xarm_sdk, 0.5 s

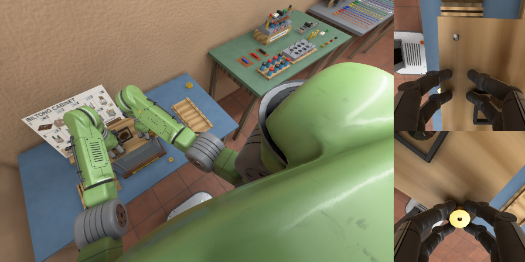R 495 -43 1014, 0 0 -100, 64 -77 1, 10, tips 18 -12 147, 18 14 147, -18 13 147, -18 -14 146. L 500 116 1014, 1 0 -100, 100 2 1, 20, tips 18 18 146, 18 -18 147, -18 -18 147, -18 18 147. Base. Camera 84 -36 1675, 40 -26 -88, -56 -83 0
right.set_servo_cartesian([494.9, -43.1, 1014.2, 179.7, 0.0, 39.6])
right.set_gripper_position(67)
right.move_thumb(18.3, -12.4, 146.9)
right.move_index(18.4, 13.6, 146.8)
right.move_middle(-18.4, 13.2, 146.6)
right.move_ring(-18.4, -14.0, 146.4)
left.set_servo_cartesian([500.4, 116.0, 1013.7, 179.5, 0.1, 91.3])
left.set_gripper_position(138)
left.move_thumb(18.5, 18.3, 146.3)
left.move_index(18.4, -18.1, 146.6)
left.move_middle(-18.4, -17.9, 146.6)
left.move_ring(-18.4, 18.3, 146.6)
base.move(0.0, 0.0, 0.0)

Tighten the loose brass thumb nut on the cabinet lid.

right.set_servo_cartesian([495.7, -43.4, 1008.5, 179.7, 0.1, 39.3])
right.set_gripper_position(0)
right.move_thumb(18.2, 3.7, 140.4)
right.move_index(18.4, -9.0, 137.3)
right.move_middle(-18.4, -8.5, 137.1)
right.move_ring(-18.4, 7.6, 137.7)
left.set_servo_cartesian([497.0, 116.6, 1000.7, 179.9, -0.2, 91.3])
left.set_gripper_position(195)
left.move_thumb(17.7, 17.7, 146.5)
left.move_index(18.4, -26.5, 149.4)
left.move_middle(-18.4, -28.2, 150.5)
left.move_ring(-18.4, 23.2, 147.9)
base.move(-0.1, 0.0, 0.0)
